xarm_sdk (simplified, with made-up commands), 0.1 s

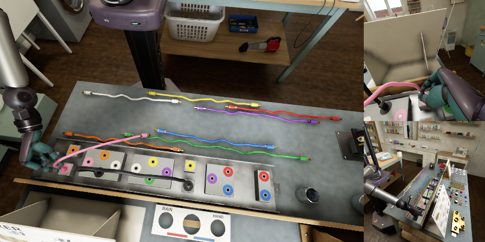R 710 -78 941, 30 64 -71, 91 -42 0, 0, tips 16 37 124, 17 56 125, 6 44 69, -10 40 61, -21 40 55. Base. Camera 748 342 1506, -41 -5 -91, -13 99 1
arm.set_servo_cartesian([710.0, -77.5, 941.2, 179.8, -44.6, 65.1])
arm.set_gripper_position(0)
arm.move_thumb(16.0, 36.9, 124.3)
arm.move_index(17.0, 55.7, 125.2)
arm.move_middle(6.1, 44.0, 68.8)
arm.move_ring(-9.7, 39.9, 61.3)
arm.move_little(-20.6, 39.6, 55.5)
base.move(0.0, 0.0, 0.0)

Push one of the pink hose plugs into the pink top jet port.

arm.set_servo_cartesian([709.0, -78.0, 926.5, 180.3, -44.3, 64.8])
arm.move_thumb(19.9, 73.9, 105.3)
arm.move_index(23.4, 21.7, 105.2)
arm.move_middle(6.1, 44.0, 65.8)
arm.move_ring(-9.8, 40.0, 59.0)
arm.move_little(-20.8, 39.6, 54.2)
base.move(0.0, 0.1, 0.0)
